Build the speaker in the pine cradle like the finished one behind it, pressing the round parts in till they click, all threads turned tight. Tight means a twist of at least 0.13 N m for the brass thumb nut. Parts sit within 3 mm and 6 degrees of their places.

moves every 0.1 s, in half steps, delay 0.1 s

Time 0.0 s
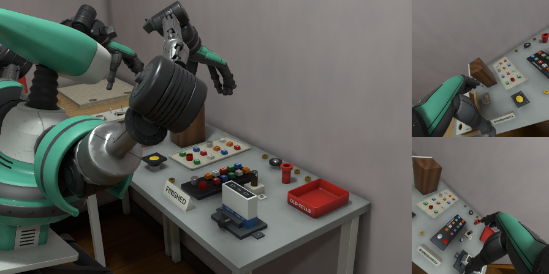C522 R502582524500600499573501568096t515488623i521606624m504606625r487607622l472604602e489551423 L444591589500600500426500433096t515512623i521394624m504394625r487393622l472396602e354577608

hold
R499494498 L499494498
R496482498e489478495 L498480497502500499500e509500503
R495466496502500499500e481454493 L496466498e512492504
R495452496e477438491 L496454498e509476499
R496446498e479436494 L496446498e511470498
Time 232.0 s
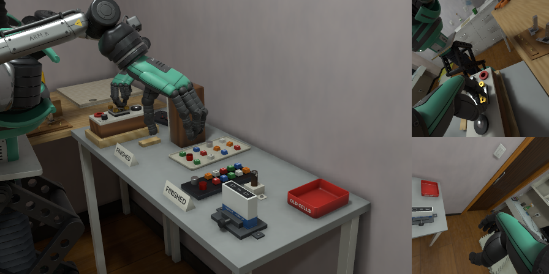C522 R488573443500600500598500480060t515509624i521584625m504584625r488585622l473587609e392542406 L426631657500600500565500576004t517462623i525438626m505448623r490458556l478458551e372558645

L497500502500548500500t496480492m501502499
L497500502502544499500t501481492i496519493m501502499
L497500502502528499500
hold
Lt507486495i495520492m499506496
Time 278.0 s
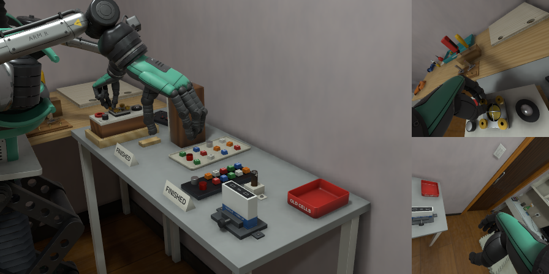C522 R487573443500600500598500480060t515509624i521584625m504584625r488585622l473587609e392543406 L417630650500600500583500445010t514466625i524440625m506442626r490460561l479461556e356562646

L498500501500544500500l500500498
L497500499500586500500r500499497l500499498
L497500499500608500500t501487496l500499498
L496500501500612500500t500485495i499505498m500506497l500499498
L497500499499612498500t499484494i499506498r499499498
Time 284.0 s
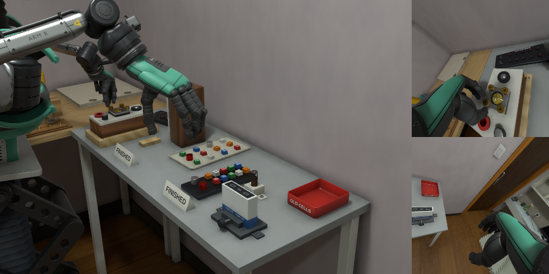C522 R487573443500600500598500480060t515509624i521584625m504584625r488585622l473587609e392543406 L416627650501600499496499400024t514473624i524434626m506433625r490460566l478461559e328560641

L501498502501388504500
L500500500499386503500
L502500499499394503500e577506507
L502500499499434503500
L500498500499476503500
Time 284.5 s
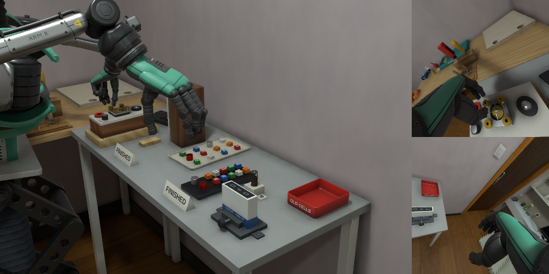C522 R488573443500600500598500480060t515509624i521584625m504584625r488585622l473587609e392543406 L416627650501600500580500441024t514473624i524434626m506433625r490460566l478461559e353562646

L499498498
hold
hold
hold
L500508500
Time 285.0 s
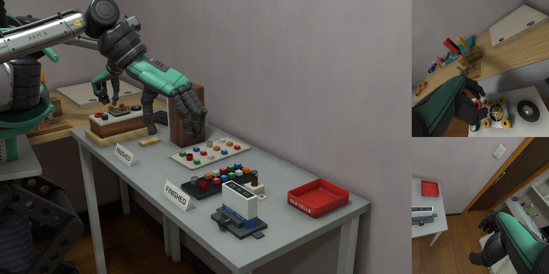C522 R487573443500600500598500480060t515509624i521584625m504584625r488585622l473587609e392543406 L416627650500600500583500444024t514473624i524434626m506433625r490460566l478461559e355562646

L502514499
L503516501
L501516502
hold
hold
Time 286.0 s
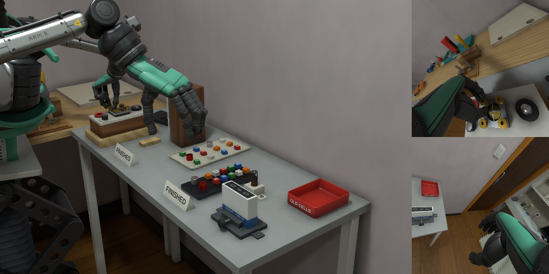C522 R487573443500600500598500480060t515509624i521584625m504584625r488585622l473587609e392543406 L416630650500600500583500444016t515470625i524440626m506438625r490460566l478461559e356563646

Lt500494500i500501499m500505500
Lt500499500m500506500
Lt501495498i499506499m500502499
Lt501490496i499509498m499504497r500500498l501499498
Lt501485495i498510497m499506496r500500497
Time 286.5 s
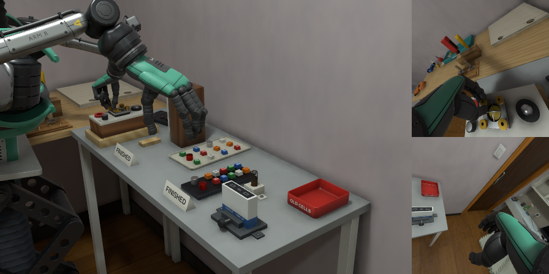C522 R487573443500600500598500480060t515509624i521584625m504584625r488585622l473587609e392543406 L416630650500600500583500444011t515468625i524441626m507441626r490460566l478461559e356563646

Ll501499497
Lt502489497i498506498m500504498r500500497
Li499506498r500500497l500500498
Ll500500498
L500500500500506500500r500500497l500500498
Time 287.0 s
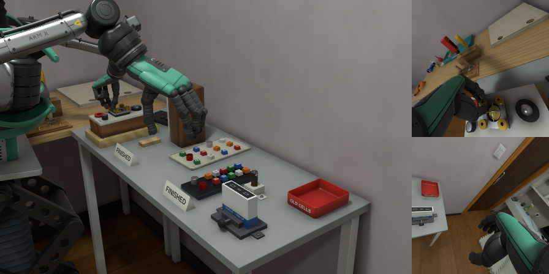C522 R487573443500600500598500480060t515509624i521584625m504584625r488585622l473587609e392543406 L416630650500600500583500444010t515467624i524442626m506442625r490460561l479460556e356563646

L500500500500544500500
L499500498500586500500r500499497l500499498
L497500499499608498500
L497500499499612498500t500488496i498508497m500505498l500499498
L497500499500610500500t500486496m500506498r499499498l500499498
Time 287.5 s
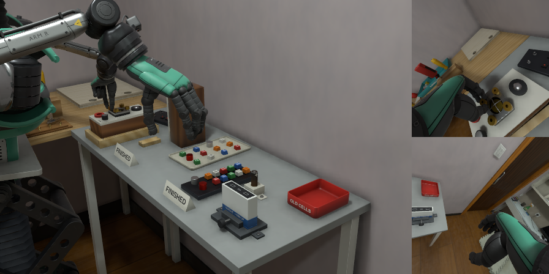C522 R488573443500600500598500480060t515509624i521584625m504584625r488585622l473587609e392543406 L416630650500600499534499406009t516466624i524443626m506442625r490459558l479459553e346562645

L499500498500610500500i498509497
L499500498499612498500
L499500498499612498500t499486495r500498499e401486453
L497500499499604498500
L497500499499594498500
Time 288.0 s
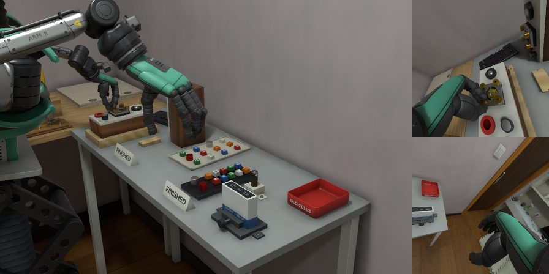C522 R487573443500600500598500480060t515509624i521584625m504584625r488585622l473587609e392543406 L416630650499600500438499422008t516465624i525442626m506442625r490458556l478458551e319559636

L500500500499586498500
L500500500498578497500
L498500501498574497500
L498500501499572498500e506506506
L500500500500572500500
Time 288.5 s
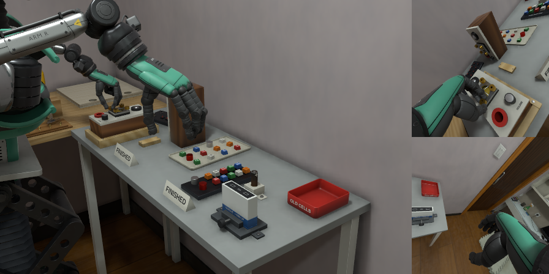C522 R487573443500600500598500480060t515509624i521584625m504584625r488585622l473587609e392543406 L416631651500600500401500485008t515465624i525443626m506442625r490457556l478458551e312556632

L500498500497574499500
L500498500497582499500
L500500500499598498500t500488496m500508496
L500498500502608499500
L500498500502612499500
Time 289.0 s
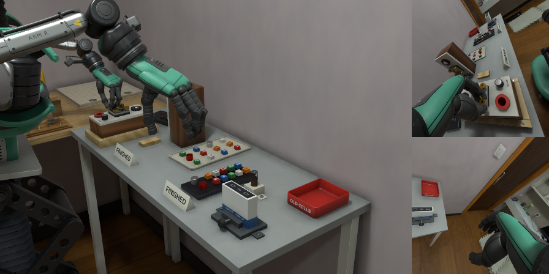C522 R487573443500600500598500480060t515509624i521584625m504584625r488585622l473587609e392543406 L416631651500600500419500559008t515465624i525443626m506442625r490457556l478458551e321558637

L500498500500612500500
L500498500500612500500
L500498500500612500500
L500498500500612500500e591502514
L500500500501612502500
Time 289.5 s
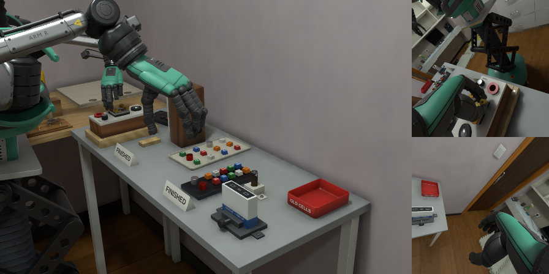C522 R488573443500600500598500480060t515509624i521584625m504584625r488585622l473587609e392543406 L416631651501600500509500600008t515466624i525443626m507442625r490457556l478458551e345562645

L500500500503612501500
L500500500501592502500t500492498i499505499m500504499
L500498500501548502500t500499500i500501500m500501500
L500500500502516499500t500501500i500499500m500499500
L498500501502502499500t500501500i500499500m500498500
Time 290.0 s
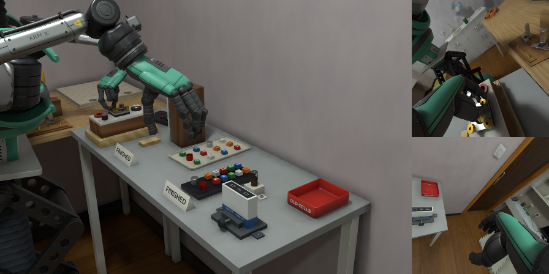C522 R488573443500600500598500480060t515509624i521584625m504584625r488585622l473587609e392543406 L416630650500600500573500568010t516467625i525443626m507442626r490457556l478458551e359562646

Lt499502499i499498499m500498499
Lt500503500i499497500m500497500
Lt500506500i500490499m500493500r500501502l500501501
Lt500504500i500492499m500493500r500502506l501502505
L500496500i500495499m500496500r500501504l500501504
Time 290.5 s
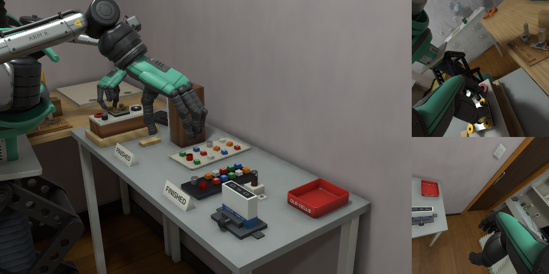C522 R488573443500600500598500480060t515509624i521584625m504584625r488585622l473587609e392543406 L416631650500600500573500568021t515472624i524436626m507436625r490457557l478459552e359562646

L500484500i499499500r500503504l500501503
L500476500500486500500r500502504l500500502
L500482500500446500500e477492501
L498494501500408500500i500501500e451494499
L498500501500390500500r500500502l500500502
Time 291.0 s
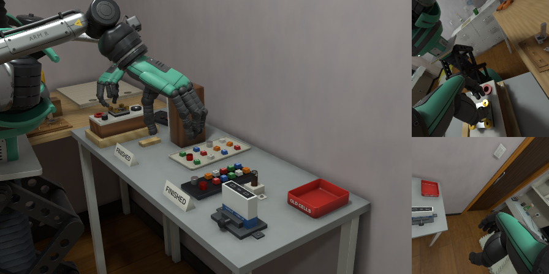C522 R488573443500600500598500480060t515509624i521584625m504584625r488585622l473587609e392543406 L416627650500600501553499585025t515473624i524433625m507433625r490461564l478460556e357561646

L497500499500388500500
L497498499499388498500
L497498499499386498500r500499501l501500501
L497500499500386500500
L499500498500386500500
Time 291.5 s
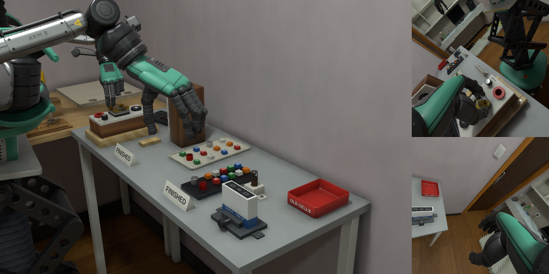C522 R487573443500600500598500480060t515509624i521584625m504584625r488585622l473587609e392543406 L416627651499600500454499589024t515473624i524434625m507433625r490460566l478460558e336560643

L498500497499386498500l500501501e410490459
L498498497501392497500
L499498498502404499500e437494463
L501498497502416499500
L501500497500422500500
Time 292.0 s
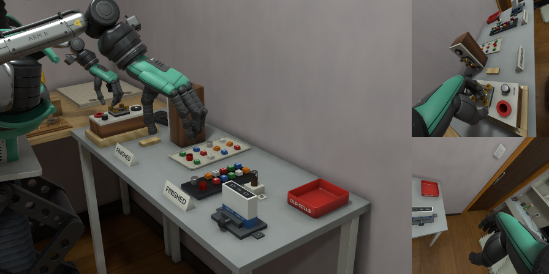C522 R487573443500600500598500480060t515509624i521584625m504584625r488585622l473587609e392543406 L415627651499600500401499514024t515473624i524434625m507433625r490460566l479461560e315557633

L501502497500424500500
L503498498500424500500
L502498499500422500500
L501500502500416500500
L501500502502410499500
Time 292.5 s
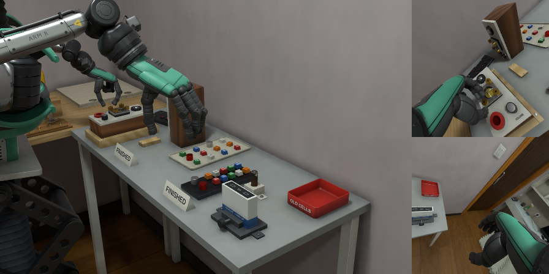C522 R487573443500600500598500480060t515509624i521584625m504584625r488585622l473587609e392543406 L415627650499600499416499446024t515473624i524434625m507433625r490460566l478461560e311556631

L503498501502402499500
L503500501501394502500
L501500502501388502500
L501500502501386502500
L501500502499386503500e619514534
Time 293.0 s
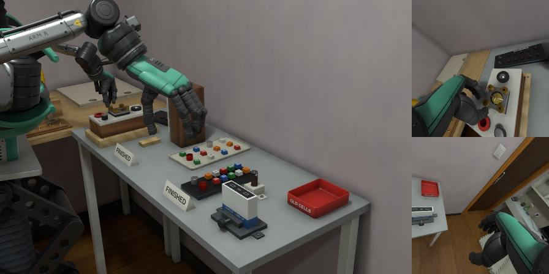C522 R487573443500600500598500480060t515509624i521584625m504584625r488585622l473587609e392543406 L416627650502600500494500400024t515473624i524434625m507433625r490460566l478461560e328560640

L503500501501388504500
L503498501501388504500
L502500499498390504500e579508507
L502500499499424503500
L500498500499468503500
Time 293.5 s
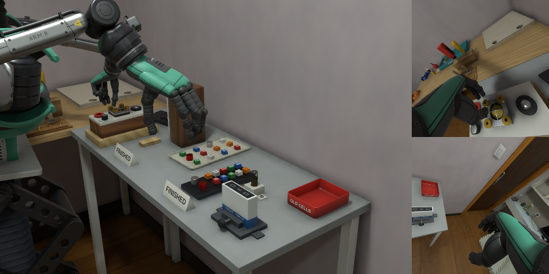C522 R488573443500600500598500480060t515509624i521584625m504584625r488585622l473587609e392543406 L416627650501600500581500441024t515473624i524434625m507433625r490460566l478461560e353563646

hold
hold
L499506498
L500514500
L500518500
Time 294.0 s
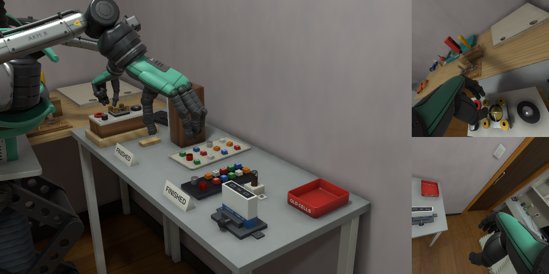C522 R487573443500600500598500480060t515509624i521584625m504584625r488585622l473587609e392543406 L416628650500600500584500446024t515473624i524434625m507433625r490460566l478461560e356563646

L500516500t500498500i500502500m500503500
L500510500t500496500i500504500m500505500
L498504501i500504500
Lt500497500i500504500m500505500
Lt500497500i500504500m500505500
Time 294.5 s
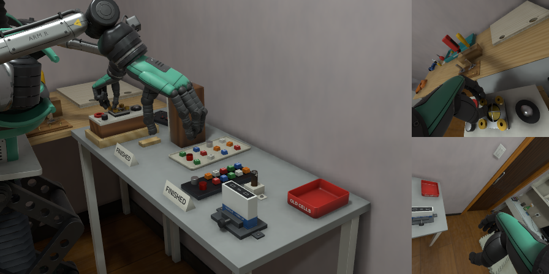C522 R487573443500600500598500480060t515509624i521584625m504584625r488585622l473587609e392543406 L416631650500600500584500446017t515470624i524438625m507438625r490460566l478461560e356564646

Lt500497500i500504500m500505500
Lt500501500i500505500m499506500
Lt499500500i500501500m499501499
Lt500491498i499503499m499504498r500500499l500500499
L502498499499506498500t501482495i498506497m500507496r500500497l501500497
L499498498499540498500t502478492i498509496m500510495
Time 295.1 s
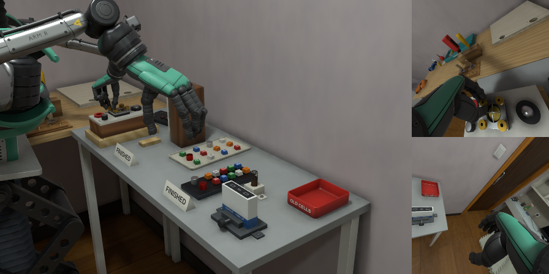C522 R487573443500600500598500480060t515509624i521584625m504584625r488585622l473587609e392543406 L416631650500600500584500446011t515468624i524441625m506442625r490460566l478461559e356564646

L497500499500578500500i498510496r500500497l501499497
L497498499500598500500i498511496m499511495r500500497l501499497
L497498499500600500500t501481493m499510496r500500497
L498498501500600500500r500500497l500500498
L499498498499602498500t499481493i498512496r500500497l500500498
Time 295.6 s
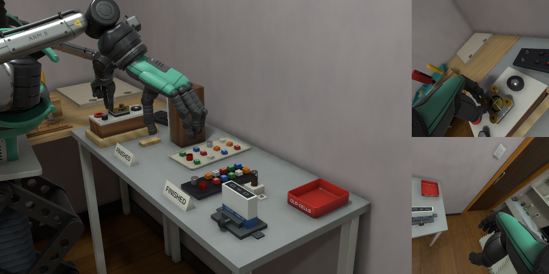C522 R487573443500600500598500480060t515509624i521584625m504584625r488585622l473587609e392543406 L416631650500600500524500403008t518466624i523441625m506444625r490460561l479460554e343562645

L499498498499602498500
L499498498499602498500t498481493m500508496r500499498l500499498
L499498498499602498500e412488455
Re498498501 L499498498499600498500
L499500498499592498500t497482493r499499499l500499499
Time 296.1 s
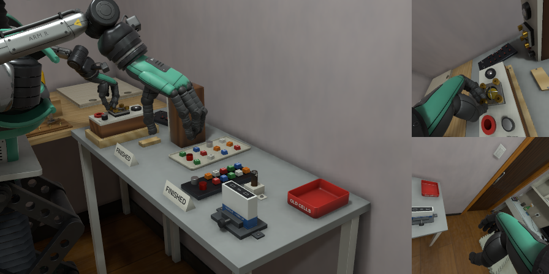C522 R487573444500600500598500480060t515509624i521584625m504584625r488585622l473587609e392543406 L415631651499600500436499423008t518465624i524441625m506444625r491459558l479459552e319558636

L498500497498584497500
L499498498498578497500
L499498498499574498500m499510495r500499499
L497498499497572499500
L497500499497574499500
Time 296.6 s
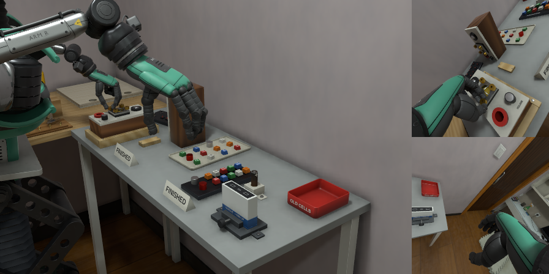C522 R488573444500600500598500480060t515509624i521584625m504584625r488585622l473587609e392543406 L415631651499600501401500487008t516465623i524441625m506443625r490458557l478458551e312555632

L499498498497578499500
L499498498497582499500
L499498498497590499500
L499498498497594499500
L499498498497580499500t498483494r500499499
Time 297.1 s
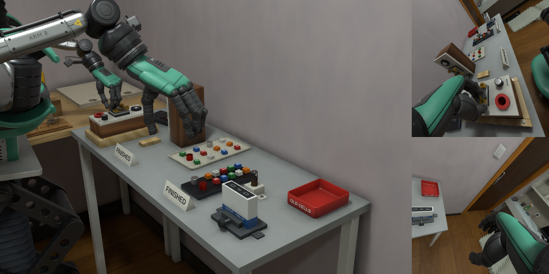C522 R488573443500600500598500480060t515509624i521584625m504584625r488585622l473587609e392543406 L416631651500600501419500559007t516465623i524441625m505443625r490458556l478458551e321558637

L499498498498564501500
L499498498500556500500
L497498499500552500500e544504516
L497498499500552500500
L497498499501554502500
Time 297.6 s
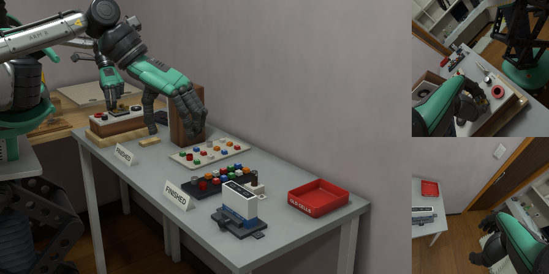C522 R488573443500600500598500480060t515509624i521584625m504584625r488585622l473587609e392542406 L416631651501600500464500593007t516465624i523442625m505443625r490457556l478458551e335561643

L499498498501554502500t497483493
L497498499501552502500
L497498499500552500500
L497498499500554500500t495482493
L497498499501554502500e538496503
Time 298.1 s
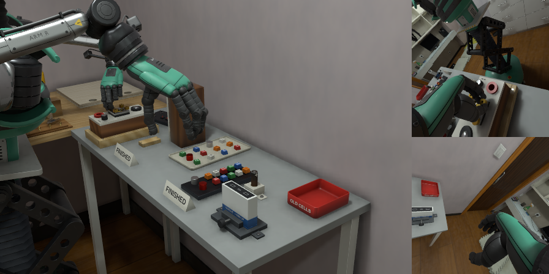C522 R488573443500600500598500480060t515509624i521584625m504584625r488585622l473587609e392542406 L416631650501600500512500599007t517465624i523442625m505445625r490457556l478458551e346562646

L497498499501554502500
L497498499501554502500
L499498498500552500500t493482493m501507497
L499498498500552500500
L499498498500548500500
